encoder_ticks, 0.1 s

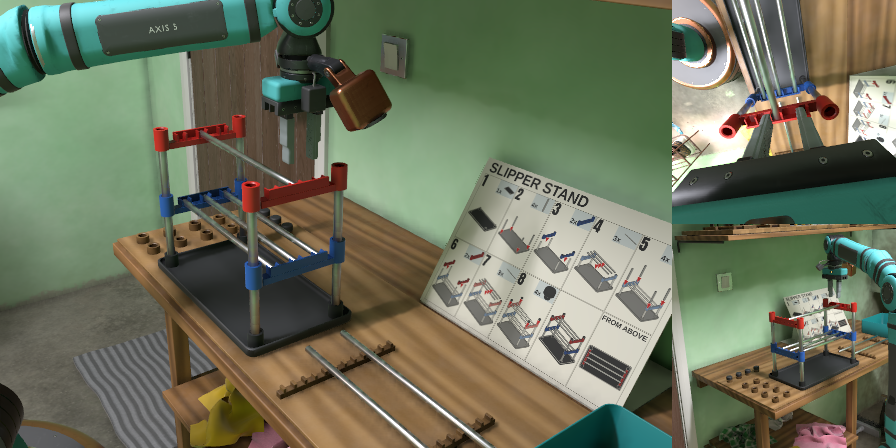R joints 6 -1 83 1 98 63, 632 -54 330, -1 1 -100, 93 37 0, 34. Base. Camera 428 -1048 671, 23 88 -41, 97 -25 2
2113,2038,2990,2057,3167,2760,34,0,0,2048

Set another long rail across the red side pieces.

2166,2075,2974,2055,3147,2709,34,0,0,2048
